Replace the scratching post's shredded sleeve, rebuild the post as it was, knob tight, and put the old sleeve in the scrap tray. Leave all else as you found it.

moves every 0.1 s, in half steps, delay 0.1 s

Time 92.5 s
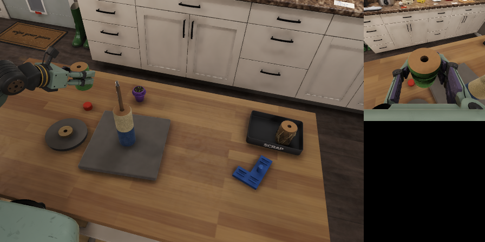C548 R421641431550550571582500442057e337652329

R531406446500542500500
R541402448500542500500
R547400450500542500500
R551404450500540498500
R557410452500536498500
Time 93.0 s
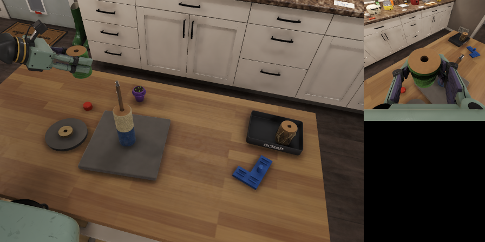C548 R430616417572550548555501417057e341647336

R575434454500526500500
R593458454500516500500
R596482459
R584496467
R557506479
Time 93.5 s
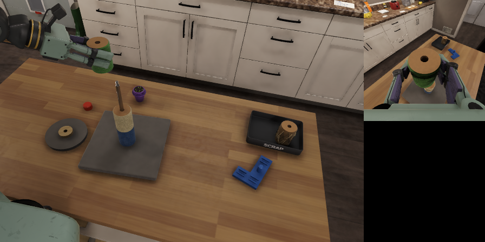C548 R452604406578551536541501409057e349635346

R533512489
R515516495
R507518498
R502512499
hold
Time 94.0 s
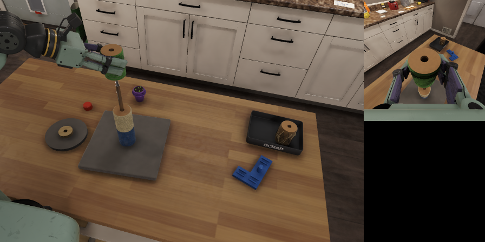C548 R458607403579550536541500409057e350634347

hold
hold
R498514500
R498528500
R498536500
R500534500
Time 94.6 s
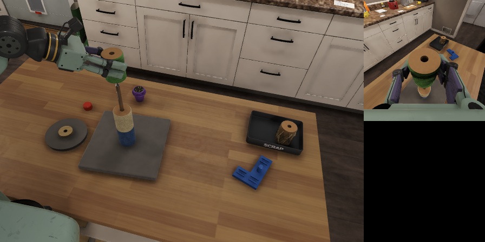C548 R458609403579550536541500409057e349636347

R500530500498498500500
R500524500
R498514500500500500500
R500506500
hold
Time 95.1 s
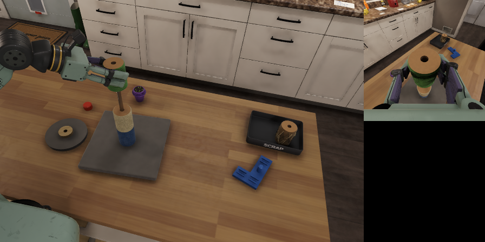C548 R458617403579550536542500409057e347641345

hold
R500522500
R500548500
R498570500
R498582500
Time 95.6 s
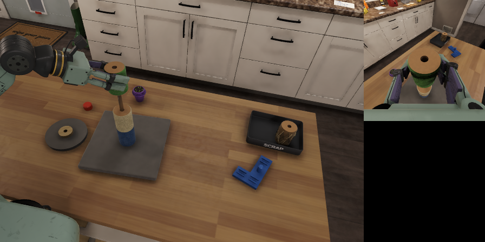C548 R459622403579550536542500409057e346644345

R500580500
R500574500
R498550500
R499528498
hold
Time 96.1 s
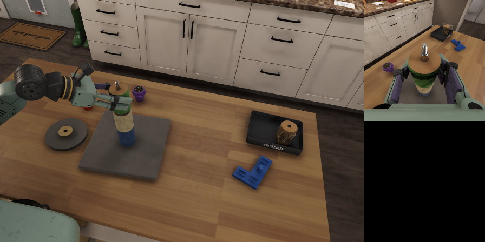C548 R458641403579550536541500409057e342656342

R500502500500500500522
hold
hold
hold
hold
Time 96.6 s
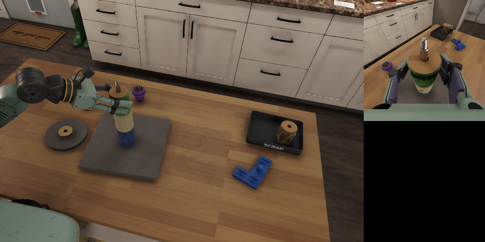C548 R458643403579550536541500409073e342657341

hold
hold
hold
R480498491
R457496482500500500491
R428494473500498502500
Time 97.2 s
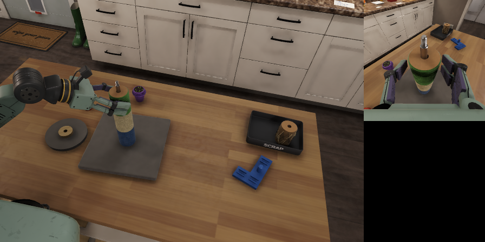C548 R455642402579550536542500409079e341657340

R410498470497496505500
R399510482493490511500
R399522501490484518500
R398530513486478523500
R401532519483476527500
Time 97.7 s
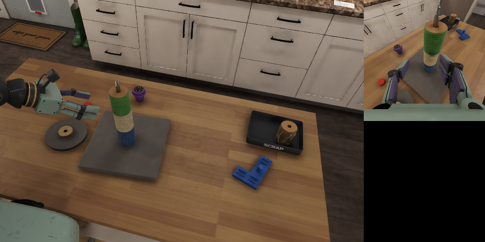C548 R432645398571558540550500413070e335662324

R410528526481478528500
R424524533481480528500
R439518541479482528500
R448518545477484529500
R461520544477484527500
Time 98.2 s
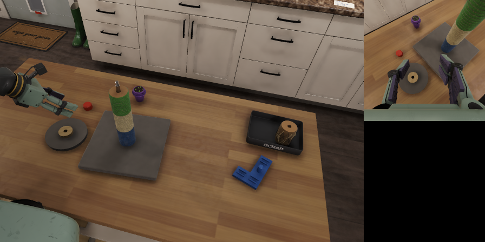C548 R411651406547580539565499424070e334649319

R466526539477484527500
R468540529476482525500
R473556518476480523500
R477578503476478523500
R480592489478478522500
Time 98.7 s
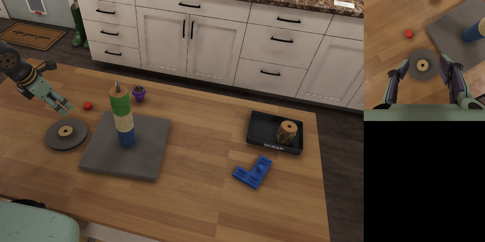C548 R402662414522595524576499435070e340634328

R483596486482482516500
R486586488485486511500
R492564492490490506500
R497538495
R500516498
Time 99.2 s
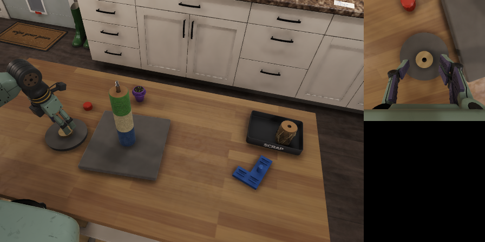C548 R399682411509599513584500446070e341635331

R500506500
hold
hold
R500516500500500500495
R500532500
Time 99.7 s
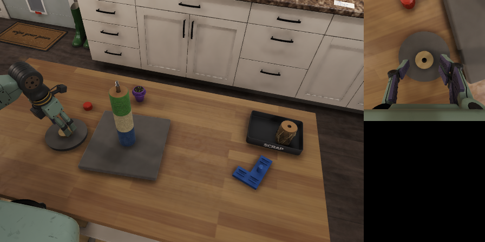C548 R399684411509599513584500446070e341635331

R500534500
R500524500
R500512500
hold
hold
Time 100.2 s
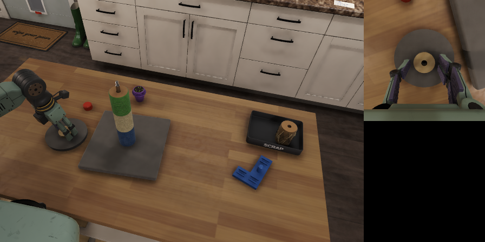C548 R399691411509599513584500446065e340638331

R500500500500500500477
hold
hold
hold
hold
hold
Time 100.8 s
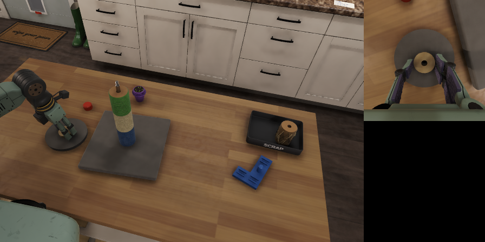C548 R399691411509599513584500446049e340638331

hold
R500500500500500500493
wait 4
R500478500
R502450500
R506420501500502500504
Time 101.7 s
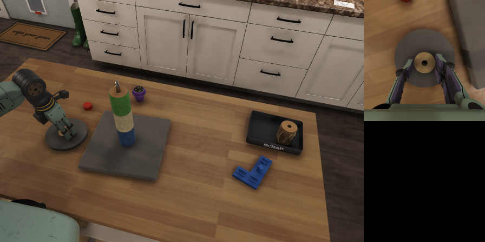C548 R399689411509599513584500446049e340638331

R512400501500506500500
R522388501500512500500
R531390501500516500500
R539394501500516502500
R541394502500518502500
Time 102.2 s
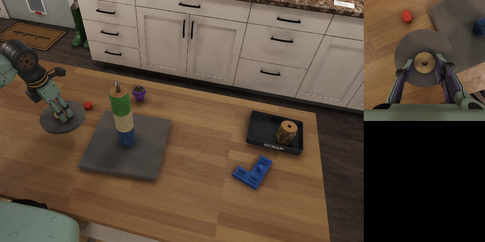C548 R403664411510599512580500440049e345626333

R544396498500518500500
R546396497500518500500
R548396495500518500500
R551400494500518500500
R557400493500520500500
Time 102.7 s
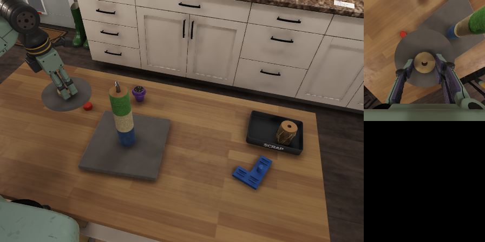C548 R415636411511599510569500427049e356614341

R562410492500520500500e561466537
R577424488500520500500e564482550
R592444483500520500500e564494559
R606472478500520500500e561498556
R608492477500520500500e557502546
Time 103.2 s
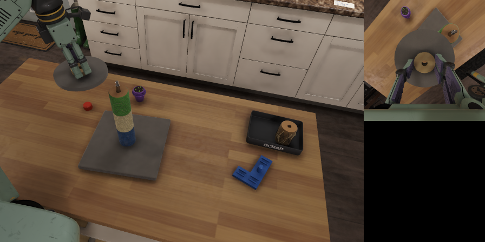C548 R433614408513599508554500416049e373606352

R595502480500518500500e550502539
R576504483500514500500e541502528
R548506489500508498500e524502518
R526504494
R511502498
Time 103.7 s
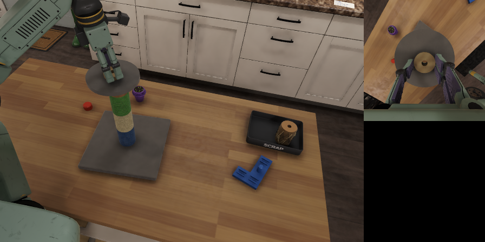C548 R455614403513599506542500409049e385606361

hold
hold
hold
R498506501
R498516501500502500500
R500522500
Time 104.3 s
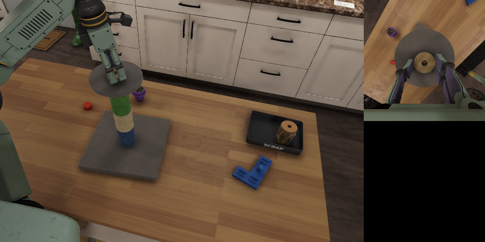C548 R457615403514599506542500409049e385607362

R500520500
R500518500
R500514500
R500508500
hold
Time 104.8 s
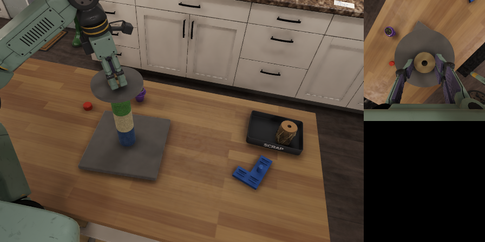C548 R457620403514599506541500409049e382609362

hold
hold
R500514500
R500526500
R498526500
R500516500
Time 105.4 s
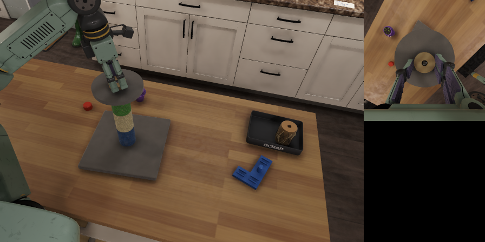C548 R457623403514599506541500409049e381611363

hold
R500502498500500500523
hold
R500500500
hold
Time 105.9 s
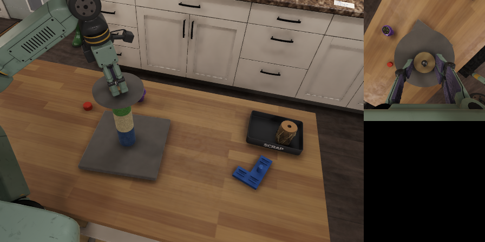C548 R457626403514599506541500409053e380612363

hold
hold
hold
hold
R500478500
R498458500500500500485
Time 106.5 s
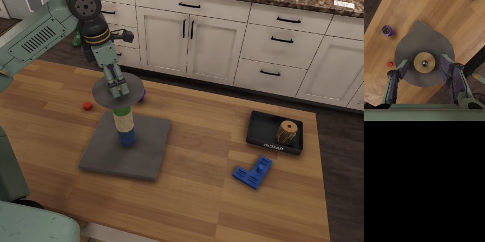C548 R457626403514599506541500409072e380612363

R495452505500498502500
R487460513500494502500
R470470530500486498500
R452480544501478496500
R434490560501468496500
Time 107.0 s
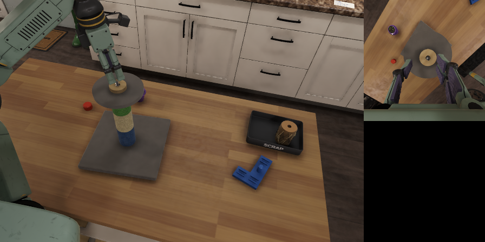C548 R455616405513599506544500410057e384607361

R424504570500462498500
R426534569494458507500
R436566561488458516500
R449586550486462517500
R454596545488462514500
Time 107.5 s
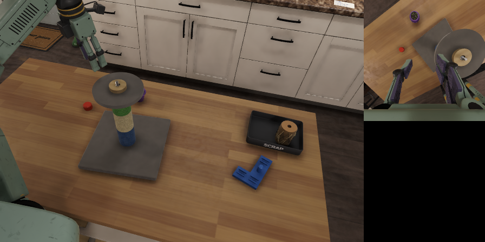C548 R436621422508599506572498431057e381609361

R457598543492462508500
R459598544497462503500
R459600544500464502500
R459598544500464502500
R459596542500464500500
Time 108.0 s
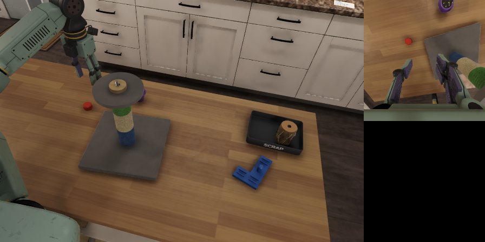C548 R424647434500600500591500460057e376618365

R459594542500464500500
R457596543502464500500
R459596542502466500500
R468594531502472500500
R478588522500480500500
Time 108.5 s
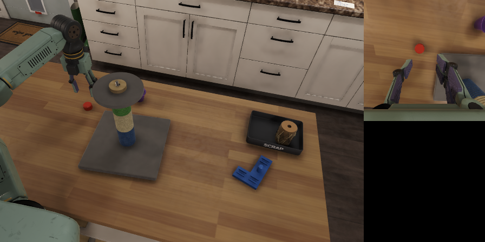C548 R413673445500600500600500491057e371630368

R489564510
R497540503
R500516500502500500500
hold
hold
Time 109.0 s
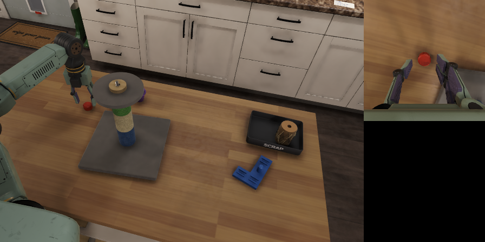C548 R411687448500600499600500500057e369637369

hold
R500500500
R500502500500500500493
R500516500
R500532500
R500534500
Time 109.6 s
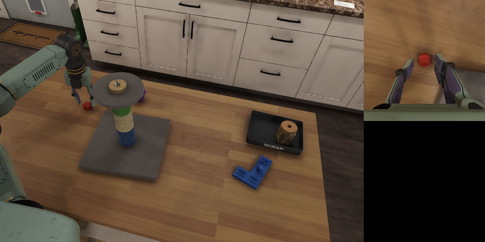C548 R410690448500600500600500501050e369637369

R500526500
R500514500
hold
hold
R500498500500500500481
hold
